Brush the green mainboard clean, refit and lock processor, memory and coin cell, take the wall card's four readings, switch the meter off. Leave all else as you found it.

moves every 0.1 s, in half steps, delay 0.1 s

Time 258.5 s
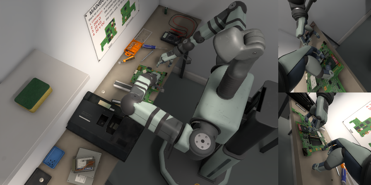C561 R529794461474596495405474482043t513501604i513577605m505537562r491533556e617708480 L517797430498600499458499409016t514481590i514442592m505464562r492466555e488709353

L499508496t499504500i500502499
L499504496t500503499i501505498m500500498r500500498
Lt500503500i500502500m500500501r500501500
Lt501498500m500500501
Lt501496500r500500501
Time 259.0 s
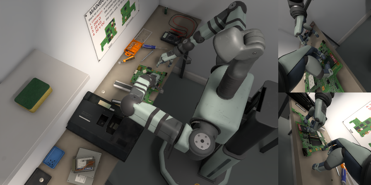C561 R529794461474596495405474482043t513501604i513577605m505537562r491533556e617708480 L517799430499600500458500409010t514478590i515448591m505464561r492466554e488711353

Lt500498500
Lt500498499i500503499m500500499r500499499
L501500498t500499500i499500500m500499500r500500501
L501506498i500501500r500500501
L501514498t500499501i500499501m500500501r500500501
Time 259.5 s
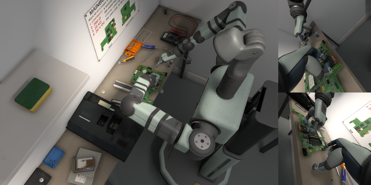C561 R529794461474596495405474482043t513501604i513577605m505537562r491533556e617708480 L517799430499600500458500409006t515475590i515449591m505463562r492466555e488711353

L501518498i500499500
L501518498t500499500
L499510498
hold
hold
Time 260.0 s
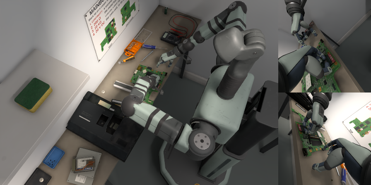C561 R529793460474596495405474482043t513501604i513577605m505537562r491533556e617708480 L517802430500600501458500409005t515474590i515448591m505464563r492466556e488713353

L499492498
L499476498i499499502
L499464498
L501464496
L503476497i500500499
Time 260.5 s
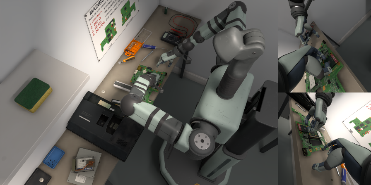C561 R529794461474596495405474482043t513501604i513577605m505537562r491533556e617708480 L517797430499600500458500409006t515474590i515447592m505464563r492466556e488710353

L501492498
hold
hold
B501500501
B508494511
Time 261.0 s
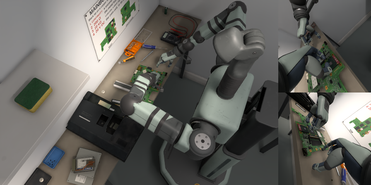C561 R529794461474596495405474482043t513501604i513577605m505537562r491533556e617708480 L517796430499600500458500409006t515474590i515447591m505464563r492466556e488708352

B519485528
L497500503499500498500 B531477544
L495504505 B535474549
L497502503 B532477544
B520485528
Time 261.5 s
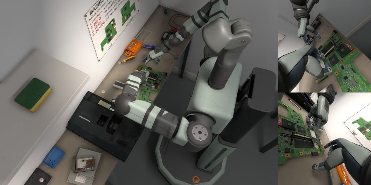C561 R508794467475597492408474471043t513501604i513577605m505537562r491533556e597708494 L500796435500600500470500405006t515474590i515447591m505464563r492466556e482709353

hold
hold
hold
hold
hold
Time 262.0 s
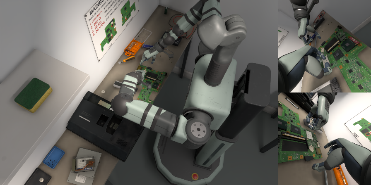C561 R504793466475596491409473468043t513502604i513577605m505537562r491533556e587707500 L497795434500600500473500404006t515474590i515447591m505464563r492466556e479708353

hold
hold
hold
hold
hold
